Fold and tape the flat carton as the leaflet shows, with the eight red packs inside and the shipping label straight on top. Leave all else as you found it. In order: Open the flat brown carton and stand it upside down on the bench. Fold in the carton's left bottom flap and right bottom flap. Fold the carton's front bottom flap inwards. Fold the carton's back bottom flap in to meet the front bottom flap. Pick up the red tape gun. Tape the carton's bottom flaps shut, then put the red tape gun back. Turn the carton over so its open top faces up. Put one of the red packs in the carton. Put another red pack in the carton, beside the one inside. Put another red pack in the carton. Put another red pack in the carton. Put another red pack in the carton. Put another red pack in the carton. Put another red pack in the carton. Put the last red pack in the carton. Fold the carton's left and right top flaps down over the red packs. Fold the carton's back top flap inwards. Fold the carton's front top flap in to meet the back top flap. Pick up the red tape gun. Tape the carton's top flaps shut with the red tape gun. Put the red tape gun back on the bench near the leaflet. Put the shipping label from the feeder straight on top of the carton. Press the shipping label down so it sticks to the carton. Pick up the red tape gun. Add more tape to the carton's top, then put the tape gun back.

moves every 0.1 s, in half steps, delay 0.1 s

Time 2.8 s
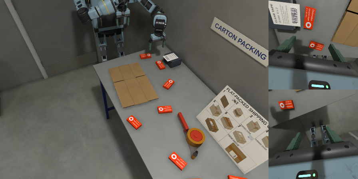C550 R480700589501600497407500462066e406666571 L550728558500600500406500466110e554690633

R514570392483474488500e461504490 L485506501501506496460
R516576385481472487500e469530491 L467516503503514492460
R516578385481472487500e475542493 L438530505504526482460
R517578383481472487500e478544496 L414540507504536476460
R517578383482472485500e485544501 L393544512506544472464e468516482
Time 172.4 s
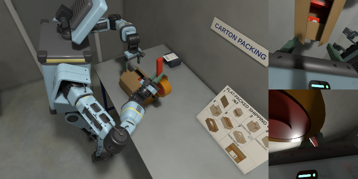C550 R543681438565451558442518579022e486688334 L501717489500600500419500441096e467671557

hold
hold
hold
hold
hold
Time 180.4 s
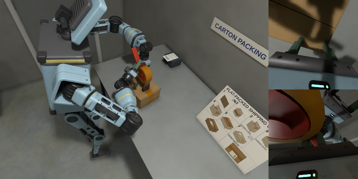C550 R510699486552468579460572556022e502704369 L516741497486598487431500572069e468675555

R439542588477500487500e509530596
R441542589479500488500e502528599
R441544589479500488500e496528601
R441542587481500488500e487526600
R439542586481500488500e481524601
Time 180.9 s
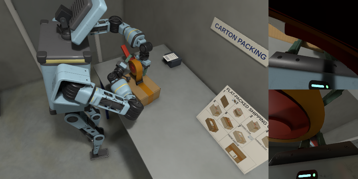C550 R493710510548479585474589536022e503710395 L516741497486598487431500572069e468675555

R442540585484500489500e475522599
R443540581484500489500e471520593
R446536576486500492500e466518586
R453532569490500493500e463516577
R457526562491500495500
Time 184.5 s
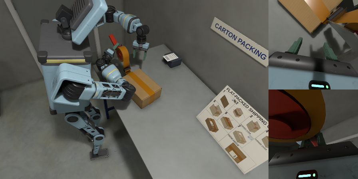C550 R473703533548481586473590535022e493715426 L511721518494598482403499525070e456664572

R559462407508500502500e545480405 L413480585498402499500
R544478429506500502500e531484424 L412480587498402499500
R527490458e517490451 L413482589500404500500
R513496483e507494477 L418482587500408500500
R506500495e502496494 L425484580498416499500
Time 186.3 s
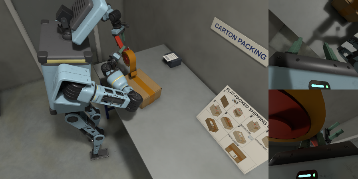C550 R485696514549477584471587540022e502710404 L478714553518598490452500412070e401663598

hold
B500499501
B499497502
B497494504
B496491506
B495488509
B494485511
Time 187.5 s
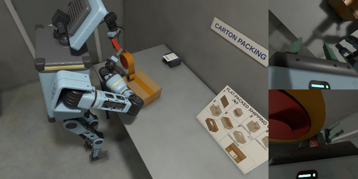C550 R479696505543477588468587538022e504710395 L469714542519598491458500409070e389663580

B488470522
B487468523
B486466524
B485464526
B485462527
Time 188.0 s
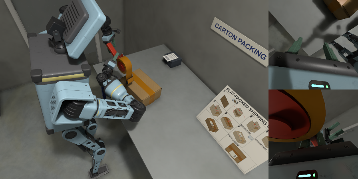C550 R473696493536477591465587536022e507710387 L461714530520598493465500406070e379663563

B485461527
B484461528
B484460528
B484460528
B484460528
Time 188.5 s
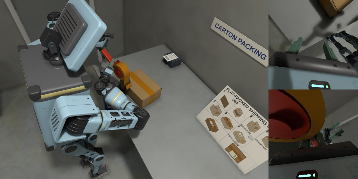C550 R467696475525477594461587531022e513710372 L450714510520598495476500403070e364663531

B484460529
B484460529
B484460528
B485462526
B485463526
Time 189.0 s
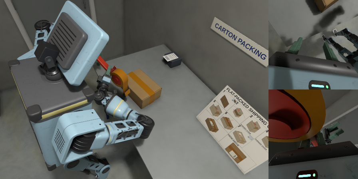C550 R463696460516477596458587528022e518710363 L443714493521598497486500401070e356663509

B486465525
B486466525
B487468523
B488470521
B488472520
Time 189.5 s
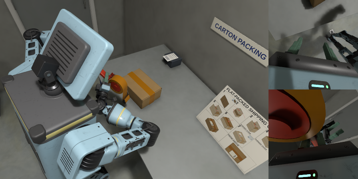C550 R460696443506477597456587523022e525710351 L437714474521598499496500400070e349663479

B489474518
B490477517
B492479515
B493482512
B494486510
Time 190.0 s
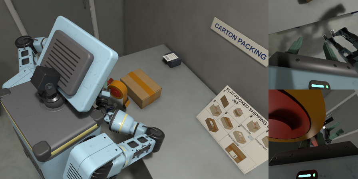C550 R460696433501477597455587521022e529710346 L435714463521598501502500400070e346663464

B495489508
B496492506
B498494504
hold
hold
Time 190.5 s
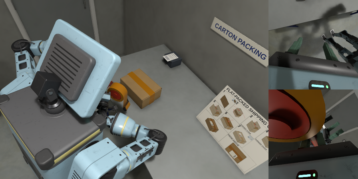C550 R460696428498477597454587519022e532710344 L434714457521598501504500400070e345663456

hold
hold
hold
hold
hold
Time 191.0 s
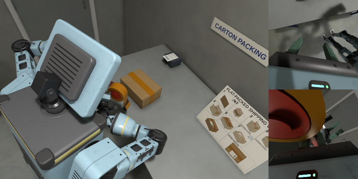C550 R460696429498477597454587519022e532710344 L434714458521598501504500400070e345663457

hold
R514502503500504508500
R534506504500510524500
R565516508499518547500
R590522512497524565500
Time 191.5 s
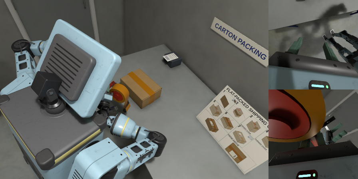C550 R465697429506477597444580522022e531713342 L434714458521598501504500400070e345663457

R607528516498528578500
R613530516499530582500
R614534515499532585500
R611534515499534585500
R607536510502534585500
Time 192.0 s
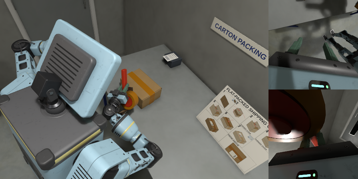C550 R497706434545501589412515544022e524727332 L434714458521598501504500400070e345663457

R604536507505536585500
R599534501511538583500
R596534496515542581500
R588534490519546577500
R584532485522550575500
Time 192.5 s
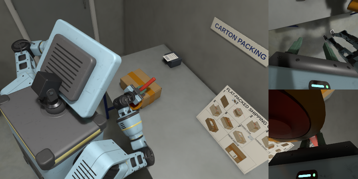C550 R521715435560532573442454568022e517733332 L434714458521598501504500400070e345663457

R579530479524554570500
R573528473528558566500
R565528467530564562500
R561528463530566559500
R558526463530568557500
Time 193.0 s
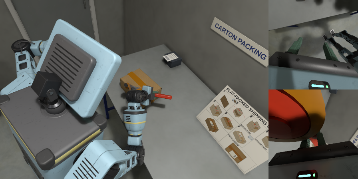C550 R543724427566559547528423557022e503736338 L434714458521598501504500400070e345663457

R555526463530570554500
R554526461532570552500
R551524461533570554500
R548522464532572552500
R545520467530572551500e511470533
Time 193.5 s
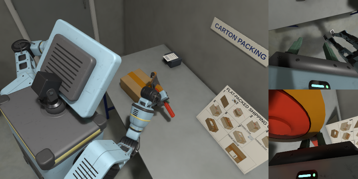C550 R557731418556578527580441505022e497733346 L434714458521598501504500400070e345663457

R544520468530574548500e524470524
R544518468529576547500e521468526
R539514472528576545500
R535514473525578542500
R534510475522580539500
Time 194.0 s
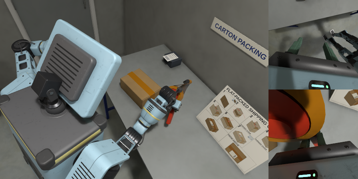C550 R570738409530594516571490430022e502723356 L434714458521598501504500400070e345663457

R531510474521582538500
R531508474520582536500
R528508477517582536500
R528506480517584536500
R528504480515584535500
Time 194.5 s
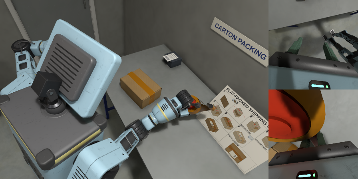C550 R577741404508598517507517402022e508714360 L434714458521598501504500400070e345663457

R529504479514584536500
R531504480514582536500
R530504483514582536500
R532506482513582535500
R530512483513582535500
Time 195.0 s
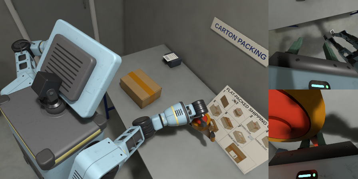C550 R585743398491594532429516431022e517706360 L434714458521598501504500400070e345663457

R530524483511578533500
R520552487507554523500
R510576493501524510500
R503574497499508501500
R501556499
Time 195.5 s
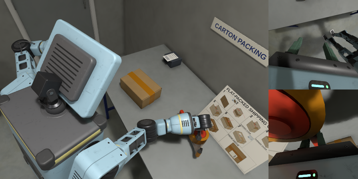C550 R590758396488589544404500473022e521708356 L434714458521598501504500400070e345663457

R500542500
R500534500499500501534
R500520497
hold
hold
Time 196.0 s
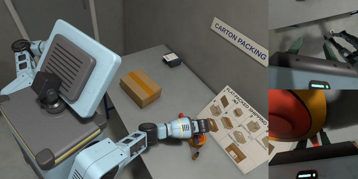C550 R591765395488589544403500474046e523709353 L434714458521598501504500400070e345663457

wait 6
R500498500
hold
hold
hold
R501482499
R502460496
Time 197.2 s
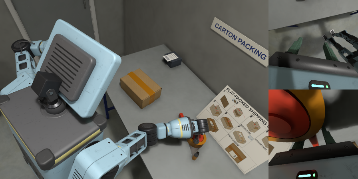C550 R590765395488589543404500474056e522710353 L434714458521598501504500400070e345663457

R503424492
R503396486
R503380489
R500386494500500500478
R500414497
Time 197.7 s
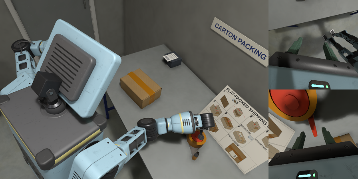C550 R591744393489589544403500474056e522703358 L434714458521598501504500400070e345663457

R500446497
R501476499
hold
hold
hold
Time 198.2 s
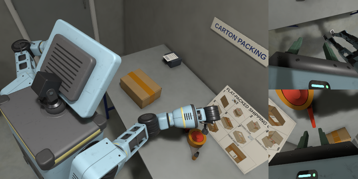C550 R591731392488589544403500474034e523698360 L434714458521598501504500400070e345663457

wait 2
B501500502
B502499508
B504499518
B507498528
B510498537
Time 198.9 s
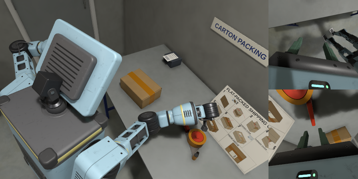C550 R590731401486589543405500469034e523698366 L429714459521598502509500400070e341663453

R500500503 B512497545
B514497553
B515496559
B517496566
B519496571
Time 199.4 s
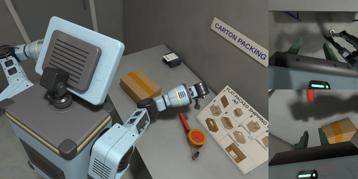C550 R581731433479589540412500453034e522698383 L413714461520598506527500404070e329663442

B520496576
B520496579
B521496581
B521496582
B521496581
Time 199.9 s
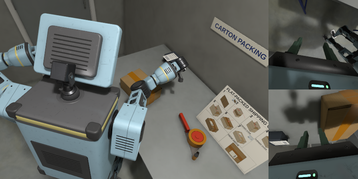C550 R552731486467589531432500427034e511698422 L384714459517598512556500417070e309663411

B521496580
B520496578
B519496574
B518496570
B517496564
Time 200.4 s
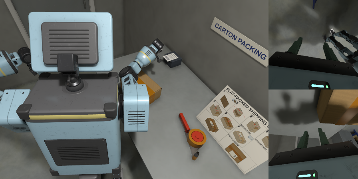C550 R513731522460589520455500411034e491698449 L359714448513598516577500436070e301663382

B515496558
B513497549
B511498541
B508498533
B506498524
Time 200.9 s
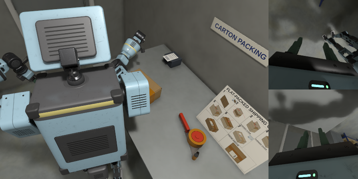C550 R484731538457589513471500404034e476698463 L346714439510598518587500451070e300663363

B504499514
hold
hold
hold
hold
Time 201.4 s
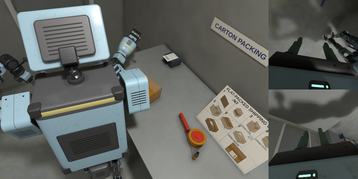C550 R480731540457589512474500404034e474698465 L344714437510598518588500453070e301663360

hold
R501502504501500498500
R505506518507498492500
R510514541516494482500
R520528577530488463500
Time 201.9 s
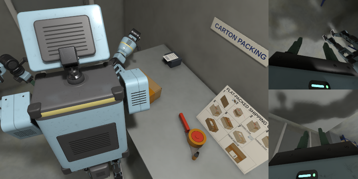C550 R481732544462591516476507403034e475698465 L345714437509598518588500453070e301663360

R527536611543484448500
R538538629552480439500
R548532630558476434500
R565522614556466434500
R582508592552458434500
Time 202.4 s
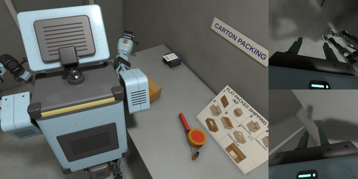C550 R490740572500586550507550414034e483698468 L344714437509598518588500453070e301663360

R602490548541452442500
R609474506527450452500e547578470
R611462472514452462500e556576467
R608454443501452471500
R606452428493454477500
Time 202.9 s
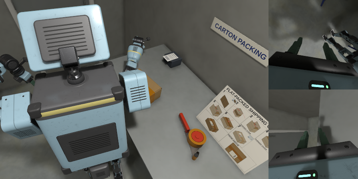C550 R517735577506568573563554445034e496712464 L345714437510598518588500453070e301663360

R606452422490456478500
R604454419488458479500
R607456418486458479500
R609462418482456469500
R611472417476452457500
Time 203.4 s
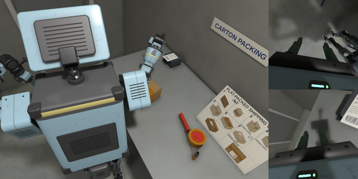C550 R545723556493575566590533472034e517718459 L345714437510598518588500453070e301663360

R597492429470454442500
R579514449465458431500
R550536474464464420500
R527548494468472415500
R508556509472478416500
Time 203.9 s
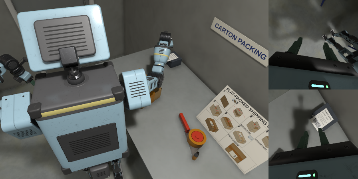C550 R566727543530586541592462512034e539715452 L345714437509598518588500453070e301663360

R497556518474482421500
R492546519478486435500
R491528514486490456500
R496514507495494475500
R499508502499498491500
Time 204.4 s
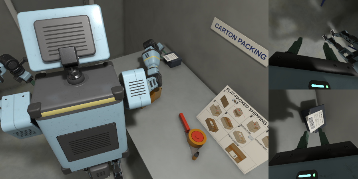C550 R565737546565568534561427531034e537717452 L344714437509598518588500453070e301663360

R500502500
hold
hold
hold
Re521484500
R499500502e535472500
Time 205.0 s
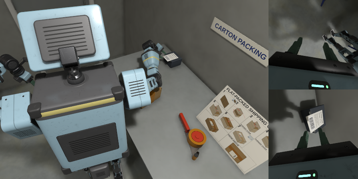C550 R565738546566567534559426531034e538716452 L344714437509598518588500453070e301663360

R502498501e537468501
Re534472500
Re533468502
Re529468503
Re526466504
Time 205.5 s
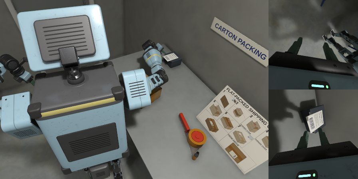C550 R565738546566567534559426531034e547708453 L345714437509598518588500453070e301663360

Re524466503
Re522466505
Re518466503
Re515468505
Re513468504
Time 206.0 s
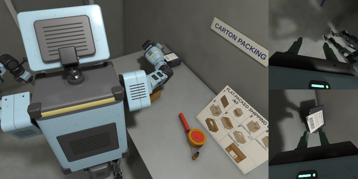C550 R565738546566567534559426531034e552699454 L345714437509598518588500453070e301663360

R498502499e513468506
Re511466505
Re509472505
hold
R500502500
